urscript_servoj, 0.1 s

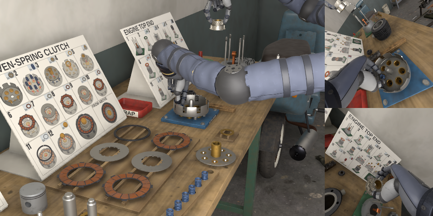R joints 87 57 -55 96 69 -91 32, 585 -331 264, 0 0 -100, 100 -1 0, 38, tips 15 19 124, 24 72 125, 6 73 125, -10 43 56, -22 42 51. L joints 77 17 -74 59 103 -72 -57, 614 14 46, 0 0 -100, 6 100 0, 10, tips 16 -29 124, 15 -65 126, 7 -44 70, -10 -40 62, -22 -40 56. Torso joints 636. Base. Camera 221 1205 532, 33 -87 -37, -93 -36 0
servoj([1.5118, 1.0006, -0.9679, 1.6764, 1.2111, -1.5950, 0.5638]) # right
rq_move(153) # right
set_thumb([0.015, 0.019, 0.124]) # right
set_index([0.024, 0.072, 0.125]) # right
set_middle([0.006, 0.073, 0.125]) # right
set_ring([-0.010, 0.043, 0.056]) # right
set_little([-0.022, 0.042, 0.051]) # right
servoj([1.3356, 0.2909, -1.2829, 1.0270, 1.7972, -1.2620, -1.0017]) # left
rq_move(228) # left
set_thumb([0.016, -0.029, 0.124]) # left
set_index([0.015, -0.065, 0.126]) # left
set_middle([0.007, -0.044, 0.070]) # left
set_ring([-0.010, -0.040, 0.062]) # left
set_little([-0.022, -0.040, 0.056]) # left
set_torso([0.636])
set_base([0.000, 0.000, 0.0000])

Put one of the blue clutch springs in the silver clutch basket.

servoj([1.5136, 1.0009, -0.9670, 1.6778, 1.2119, -1.5972, 0.5644]) # right
rq_move(192) # right
set_thumb([0.017, 0.047, 0.116]) # right
set_index([0.022, 0.058, 0.122]) # right
set_middle([0.006, 0.060, 0.121]) # right
set_ring([-0.011, 0.042, 0.056]) # right
set_little([-0.021, 0.041, 0.052]) # right
servoj([1.3581, 0.2966, -1.2716, 1.0411, 1.8008, -1.2842, -0.9807]) # left
rq_move(227) # left
set_thumb([0.015, -0.029, 0.124]) # left
set_index([0.015, -0.064, 0.126]) # left
set_middle([0.007, -0.044, 0.071]) # left
set_ring([-0.010, -0.041, 0.064]) # left
set_little([-0.022, -0.041, 0.057]) # left
set_base([0.000, 0.000, -0.0002])
